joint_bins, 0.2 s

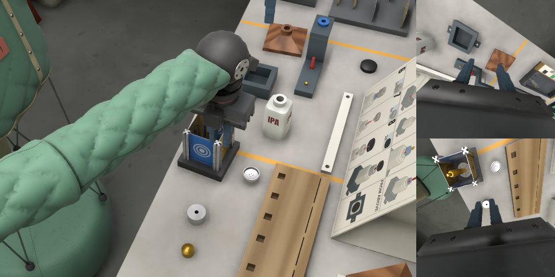R joints 120 41 -109 113 -69 83 -16, 690 -123 978, 0 0 -100, 99 -11 1, 17. L joints 108 58 -95 115 -77 95 -108, 682 284 965, 0 0 -100, -24 97 0, 50. Torso joints 481. Camera 886 -810 1873, -19 59 -78, 95 31 0

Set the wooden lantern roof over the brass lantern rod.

134 142 128 131 131 136 119 39 121 137 125 124 119 123 100 117 127
